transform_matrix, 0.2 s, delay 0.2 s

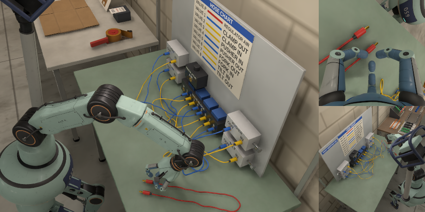R 430 -127 36, -57 13 -81, -20 93 29, 22, tips 0 -19 132, 16 9 132, -17 10 132. Base. Camera 447 -811 1105, 1 72 -70, 100 -2 0
matrix: -0.797 -0.204 -0.568 0.430 -0.332 0.934 0.131 -0.127 0.504 0.293 -0.812 0.036; gripper: 0.022; thumb: 0.000 -0.019 0.132; index: 0.016 0.009 0.132; middle: -0.017 0.010 0.132
base: 0.000 0.000 0.000

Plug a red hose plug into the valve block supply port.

matrix: -0.796 -0.193 -0.574 0.429 -0.325 0.936 0.136 -0.129 0.511 0.295 -0.807 0.026; thumb: 0.000 -0.018 0.133; index: 0.017 0.010 0.132
